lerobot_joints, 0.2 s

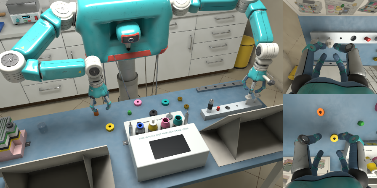R joints 59 52 -78 132 67 -84 47, 291 -181 130, -1 1 -100, 71 70 0, 58, tips 0 -36 123, 36 0 123, 0 36 123, -36 0 123. L joints 47 91 -72 94 -86 63 -31, 382 546 135, 0 0 -100, 71 -71 0, 29, tips 0 21 123, 21 0 123, 0 -21 123, -21 0 123. Torso joints 589. Base. Camera 1069 -171 838, -74 18 -65, 25 97 -2
{"right_j1.pos": 59.2, "right_j2.pos": 52.3, "right_j3.pos": -77.9, "right_j4.pos": 132.1, "right_j5.pos": 66.5, "right_j6.pos": -84.0, "right_j7.pos": 47.2, "right_grip.pos": 46, "right_thumb_x.pos": 0.0, "right_thumb_y.pos": -36.1, "right_thumb_z.pos": 123.3, "right_index_x.pos": 35.6, "right_index_y.pos": 0.0, "right_index_z.pos": 123.2, "right_middle_x.pos": 0.0, "right_middle_y.pos": 35.6, "right_middle_z.pos": 123.1, "right_ring_x.pos": -35.7, "right_ring_y.pos": 0.0, "right_ring_z.pos": 123.2, "left_j1.pos": 47.4, "left_j2.pos": 90.6, "left_j3.pos": -72.1, "left_j4.pos": 94.2, "left_j5.pos": -85.9, "left_j6.pos": 62.8, "left_j7.pos": -31.1, "left_grip.pos": 23, "left_thumb_x.pos": 0.0, "left_thumb_y.pos": 21.4, "left_thumb_z.pos": 123.2, "left_index_x.pos": 21.4, "left_index_y.pos": 0.0, "left_index_z.pos": 123.2, "left_middle_x.pos": 0.0, "left_middle_y.pos": -21.4, "left_middle_z.pos": 123.2, "left_ring_x.pos": -21.0, "left_ring_y.pos": 0.0, "left_ring_z.pos": 122.8, "t1.pos": 588.8, "forward.pos": 0.0, "left.pos": 0.0, "turn_left.pos": 0.0}

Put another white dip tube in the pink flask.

{"right_j1.pos": 59.2, "right_j2.pos": 52.3, "right_j3.pos": -77.9, "right_j4.pos": 132.1, "right_j5.pos": 66.6, "right_j6.pos": -84.0, "right_j7.pos": 47.2, "right_grip.pos": 46, "right_thumb_x.pos": 0.0, "right_thumb_y.pos": -35.9, "right_thumb_z.pos": 123.3, "right_index_x.pos": 35.9, "right_index_y.pos": 0.0, "right_index_z.pos": 123.3, "right_middle_x.pos": 0.0, "right_middle_y.pos": 35.9, "right_middle_z.pos": 123.1, "right_ring_x.pos": -36.0, "right_ring_y.pos": 0.0, "right_ring_z.pos": 123.3, "left_j1.pos": 46.7, "left_j2.pos": 89.7, "left_j3.pos": -72.3, "left_j4.pos": 93.8, "left_j5.pos": -86.6, "left_j6.pos": 61.9, "left_j7.pos": -30.7, "left_grip.pos": 24, "left_thumb_x.pos": 0.0, "left_thumb_y.pos": 21.6, "left_thumb_z.pos": 123.2, "left_index_x.pos": 22.1, "left_index_y.pos": 0.0, "left_index_z.pos": 123.2, "left_middle_x.pos": 0.0, "left_middle_y.pos": -22.1, "left_middle_z.pos": 123.1, "left_ring_x.pos": -21.4, "left_ring_y.pos": 0.0, "left_ring_z.pos": 122.9, "t1.pos": 588.8, "forward.pos": 0.1, "left.pos": 0.0, "turn_left.pos": 0.0}
